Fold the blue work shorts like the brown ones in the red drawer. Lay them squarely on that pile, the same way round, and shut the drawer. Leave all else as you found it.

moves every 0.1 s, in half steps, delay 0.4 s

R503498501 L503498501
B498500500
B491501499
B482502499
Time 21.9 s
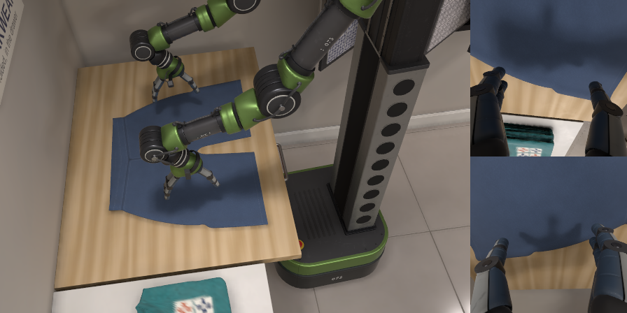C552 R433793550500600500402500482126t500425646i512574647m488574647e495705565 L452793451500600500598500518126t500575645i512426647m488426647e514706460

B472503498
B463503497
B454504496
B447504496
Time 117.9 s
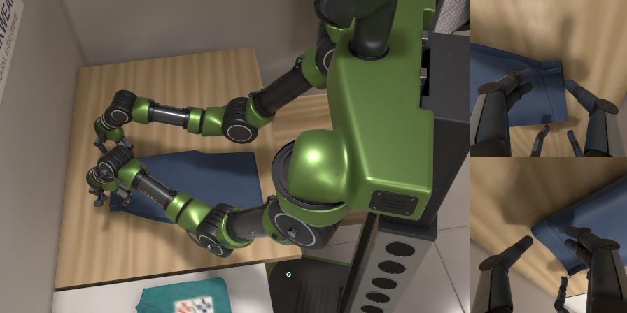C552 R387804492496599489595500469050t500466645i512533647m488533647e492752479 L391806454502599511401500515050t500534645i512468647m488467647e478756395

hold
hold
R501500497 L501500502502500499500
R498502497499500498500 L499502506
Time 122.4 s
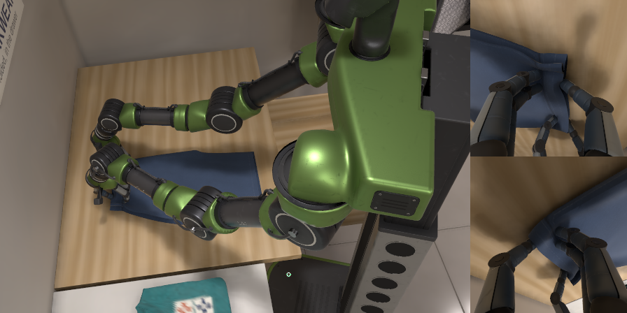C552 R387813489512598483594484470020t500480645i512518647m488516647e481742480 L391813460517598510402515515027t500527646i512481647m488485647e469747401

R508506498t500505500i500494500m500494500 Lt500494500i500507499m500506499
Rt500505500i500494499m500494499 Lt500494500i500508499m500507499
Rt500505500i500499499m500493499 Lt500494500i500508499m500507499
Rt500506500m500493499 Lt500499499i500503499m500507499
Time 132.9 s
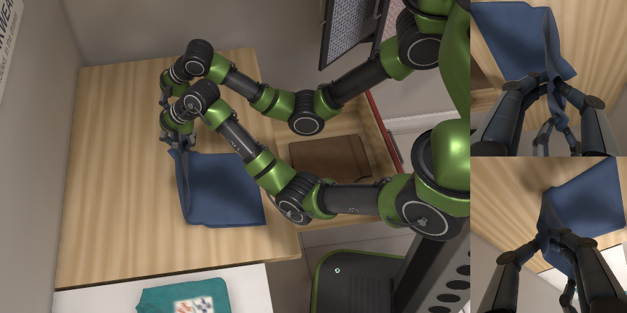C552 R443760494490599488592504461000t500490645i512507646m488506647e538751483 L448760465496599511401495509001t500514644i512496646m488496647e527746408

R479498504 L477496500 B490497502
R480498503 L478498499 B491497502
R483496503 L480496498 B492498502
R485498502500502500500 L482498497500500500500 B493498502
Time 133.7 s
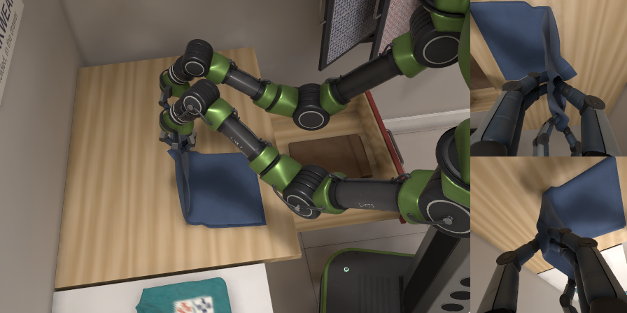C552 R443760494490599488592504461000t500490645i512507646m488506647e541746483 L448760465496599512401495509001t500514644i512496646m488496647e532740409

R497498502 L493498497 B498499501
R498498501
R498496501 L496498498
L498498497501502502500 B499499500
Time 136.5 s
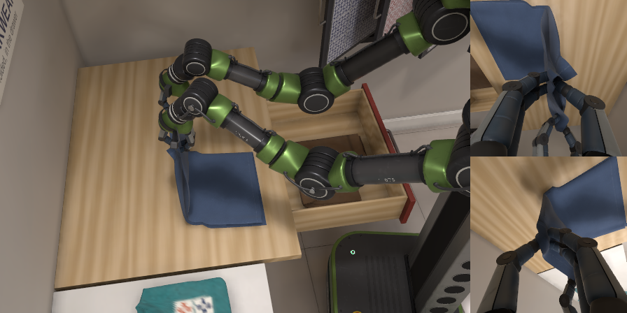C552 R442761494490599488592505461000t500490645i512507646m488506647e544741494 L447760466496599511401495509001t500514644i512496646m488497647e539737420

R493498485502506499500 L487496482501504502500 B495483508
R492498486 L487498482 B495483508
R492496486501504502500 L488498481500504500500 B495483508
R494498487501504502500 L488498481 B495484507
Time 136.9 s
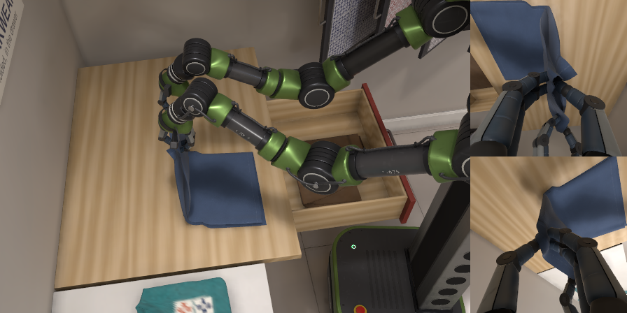C552 R442760494490599488592504461000t500490645i512507646m488506647e544740498 L447761466497599511401495510001t500514644i512496646m488497647e541736423

R494496487 L488498481500504500500 B495485507
R494498487500504500500 L490498483 B495485507
R494496487500504500500 L490498483501504502500 B496486507
R495498489500504500500 L491496485 B496486506
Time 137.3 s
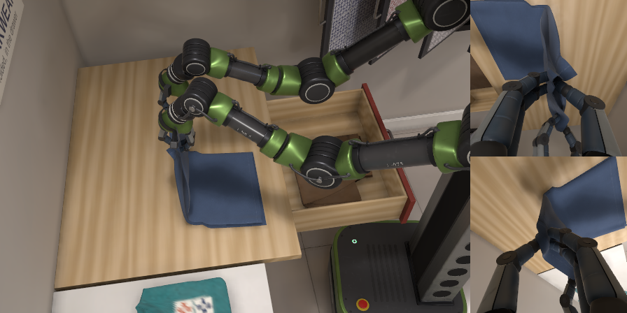C552 R442760494490599488592504461000t500490645i512507646m488506647e544738501 L447760466496599511401495510001t500514644i512496646m488497647e543735427

R495498489500504500500 L491498485 B496487506
R495498489500504500500 L492498484500502500500 B496488506
R496496490 L493496485 B497489506
R496496490501504502500 L493496485500504500500 B497489505
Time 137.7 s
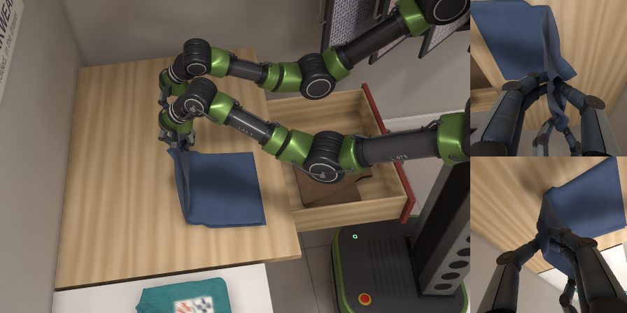C552 R442760494490599488592504461000t500490645i512507646m488506647e544737504 L447761466496599511401495510001t500514644i512496646m488497647e544734430

R498498492 L493496488 B497490504
R499498494 L494498490 B497491504
R499498494502502499500 L496498490 B498493504
L498498489 B498494503
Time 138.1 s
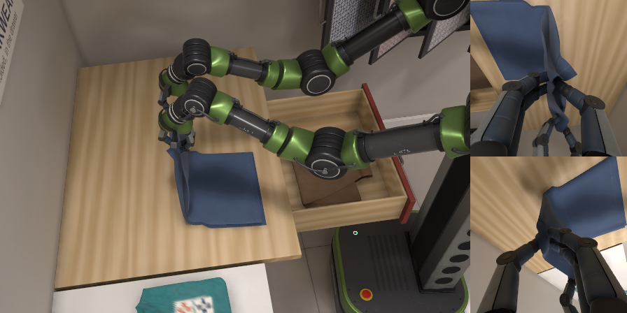C552 R442760494490599488592504460000t500490645i512507646m488506647e545735507 L447761466496599511401495509001t500514644i512496646m488497647e545733432

R499498494 L498498489501502502500 B498495502
R500496496501502502500 L498498492 B499495502
B499497502
R500496500 L500498496500500500500 B499498501
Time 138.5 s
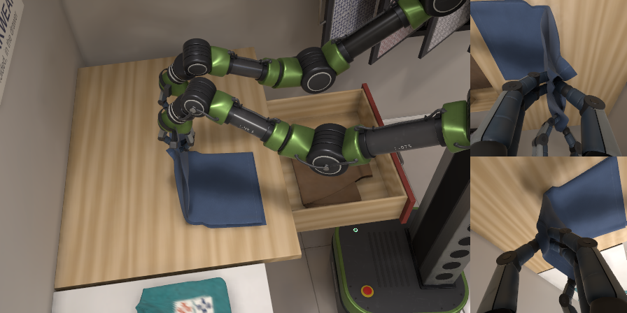C552 R442760494490599488592504460000t500490645i512507646m488506647e545735508 L447760466496599511401495509001t500514644i512496646m488497647e546732434

hold
hold
hold
hold
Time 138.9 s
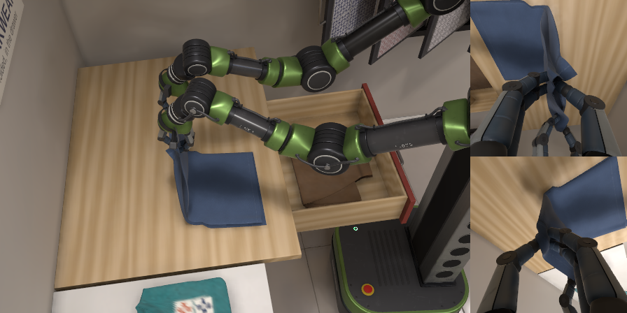C552 R442760494490599488592505460000t500490645i512507646m488506647e545734509 L447761466496599512401495510001t500514644i512496646m488497647e546732435

hold
R503498501 L504498500
R504498500
R507498500 L507498500
R513498502499498503500 L512498500
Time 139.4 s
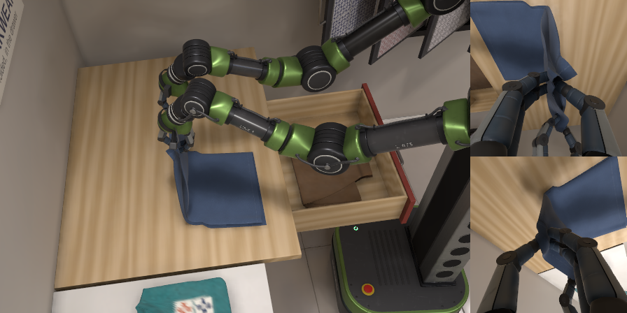C552 R442760494490599488592505460000t500490645i512507646m488506647e545734509 L447761465496599512401495510001t500514644i512496646m488497647e546732435

R523500502500496504500 L522500501500498504500
R534504505499494506500 L532504502500498507500t500482492i500514493m500516492
R548510506500494507500 L544508503499496510500t500488496i500509496m500511495
R559512508501492509500 L555512506499494510500t500490497i500507497m500509496
R569518509500490512500 L565516507498494513500
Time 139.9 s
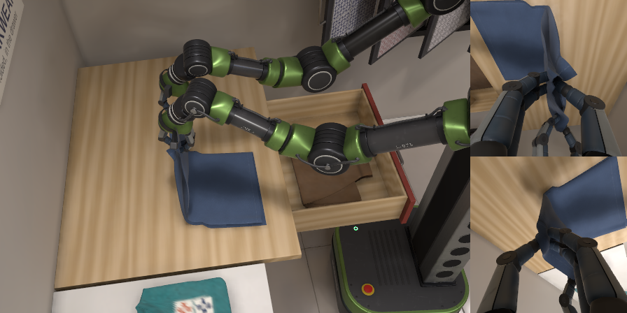C552 R442760494490599488592505460000t500490645i512507646m488506647e545735509 L447761466496599512401495510001t500514644i512496646m488497647e547733435

R576522509501488513500 L572520507498494513500t500489496m500510495
R578528508499486514500 L574526506499494514500
R576530509502486515500 L574528509499494514500
R574534509501486516500 L571534508499492514500
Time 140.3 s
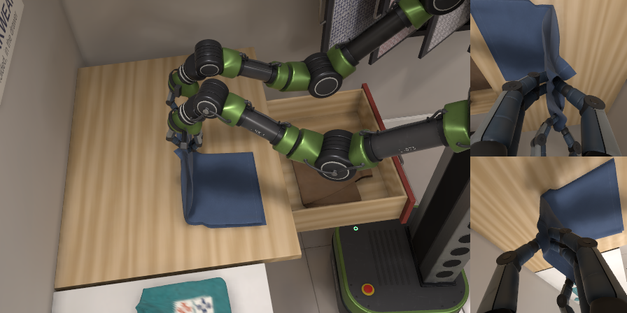C552 R449762495486598488593509464000t500490645i512507646m488506647e552743510 L453762466491599511401490508002t500515645i512496646m488496647e553740435

R574538509502488515500 L570538506501492516500
R571544508502488515500 L568544507501494516500
R571548508502488515500 L567548506501494516500
R568550507501488516500 L565550507501494516500
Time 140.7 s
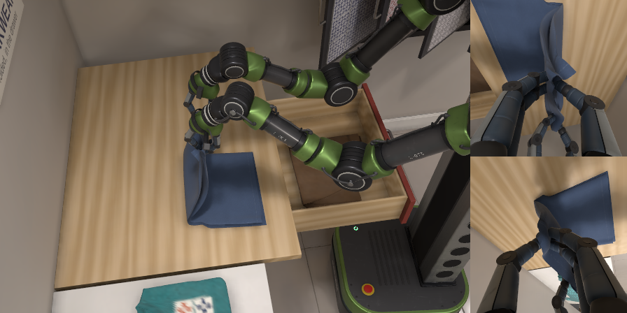C552 R461766496479597486594517471000t500490645i512507646m488506647e565755513 L465766468483598510402482504002t500515645i512496646m488496647e565752434

R566552509501488516500 L565552507499494517500
R564554508502488515500 L564552508501494516500
R564554508503488517500 L562554506499494514500
R561556507505486516500 L560556506501494513500
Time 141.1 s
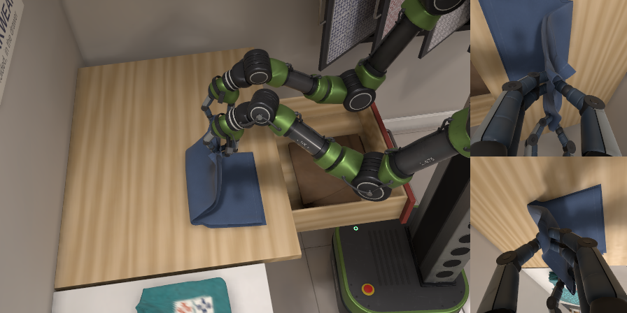C552 R471772498472595486594524477000t500490645i512507646m488506647e580765516 L474772469474596510403474501002t500515645i512496646m488496647e579762433

R559558508505486516500 L557558505501494513500
R558560507504486514500 L555558506502494515500
R558560507504488514500 L555560506501494516500
R558560507504488514500 L555560506501494516500
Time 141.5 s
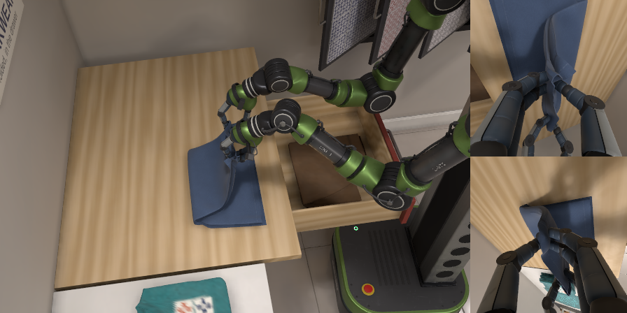C552 R482782499463592484593534484000t500490645i512507646m488506647e597771520 L486782470464593508407464497002t500515645i512496646m488496647e593769429

R558558507504488514500 L555560506501494513500
R555556506504490514500 L553556505503494512500
R551552506505492511500 L550552505502494511500
R544546506504494510500 L544544503501496509500
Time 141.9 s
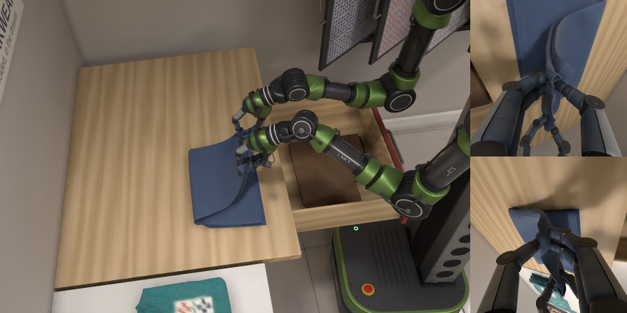C552 R492792501457589483590543493000t500490645i512506646m488505647e614774523 L494792472456590508410457494002t500515645i512496646m488496647e605772424

R536536506502494508500 L537536503500498507500
R527526502 L525526503501498506500
R520516502502498503500 L517516501
R512508500 L509508499
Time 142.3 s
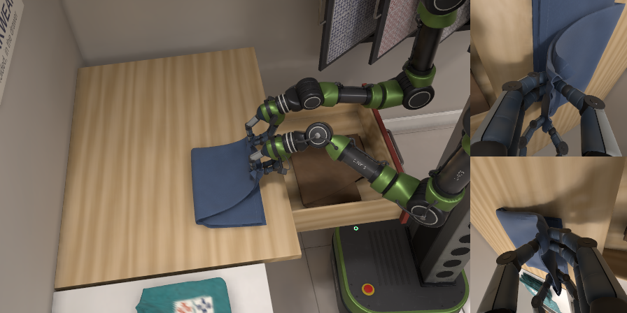C552 R500800502452586482587549498000t500490645i512506646m488505647e628774525 L502800473450586507413451491002t500515645i512496646m488496647e615774419

L506502499
hold
hold
hold
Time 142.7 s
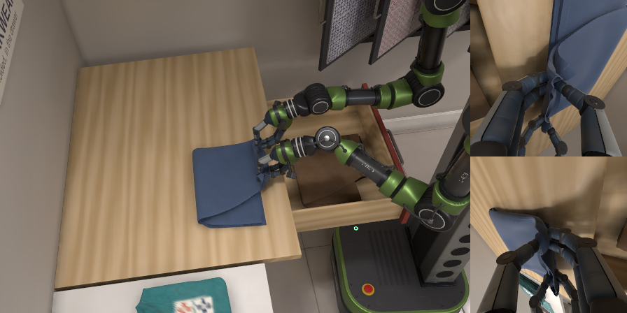C552 R505807502449584482585553502000t500490645i512506646m488505647e634774526 L508807473446584506416447489002t500515645i512496646m488496647e619774417

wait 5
R506498501t500521488i500485492m500482491 L506498499t500491496i500505497m500507496
R508496502499500498500t500506495i500500497m500499497 L509496499499500498500t500501499i500493500m500494499
R513494502t500485500i500519501m500519500 L513494499501500497500t500514501i500480501m500478500
R513492502501500497500t500477501i500525501m500523500 L514494501501500497500t500519501i500474501
R513494502501500497500t500475502i500526501m500525501 L514494501501500497500t500518501i500476500m500476500
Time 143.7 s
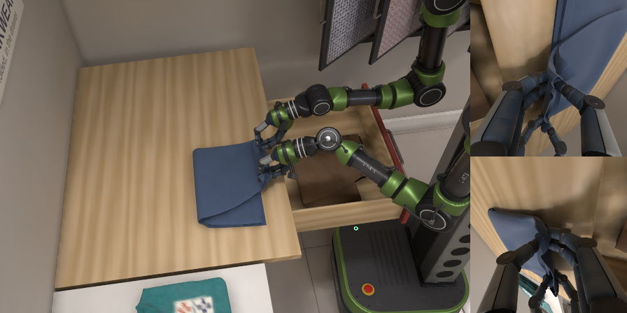C552 R506807502448584482585553502000t500490645i512506646m488505647e635773526 L508807473446584506416447489002t500515645i512496646m488496647e619774416

R512494500501502497500t500486501i500514500m500516500 L513494502t500509500i500486499m500486499
R513494499500502496500t500495500 L512494500500500496500
R513494499m500503500 L512494500i500498500
R514494501 L514494501500502496500
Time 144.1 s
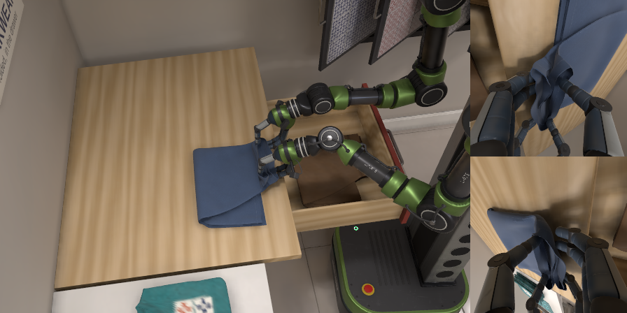C552 R508806503449584482586552502031t500475645i512524647m488521646e636773526 L510806473447585506415448489034t500528646i512476647m488478647e620774416

R514494501499502498500 L514494501
R514494501498502497500 L514494501
R513494502 L513494502501500497500
R513494502500500496500 L513494502
